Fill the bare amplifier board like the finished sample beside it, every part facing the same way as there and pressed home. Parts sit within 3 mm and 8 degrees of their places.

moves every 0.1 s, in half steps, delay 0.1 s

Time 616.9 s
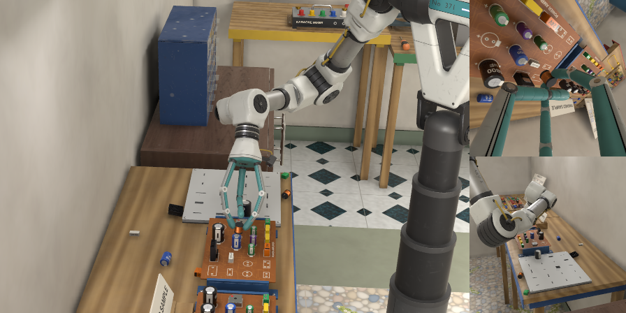C527 R510734615493574433505433426026t500530679i514505703m487502702e568690736

R528562458498510487500
R515552478
R508532491
hold
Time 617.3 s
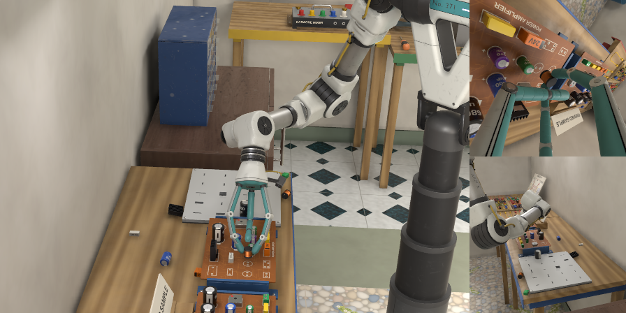C527 R514744608495574432494432427026t500530679i514505703m487502702e572696727

hold
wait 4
R503498502
hold
hold
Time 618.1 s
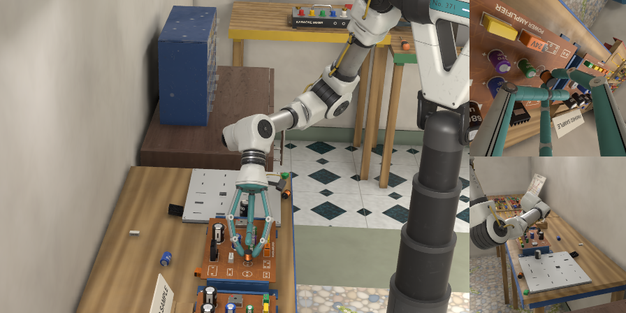C527 R514745607495573432494432427026t500530679i514505703m487502702e573696727

hold
R504500498510500503500
R503502495519502506500
R501502494519502506500
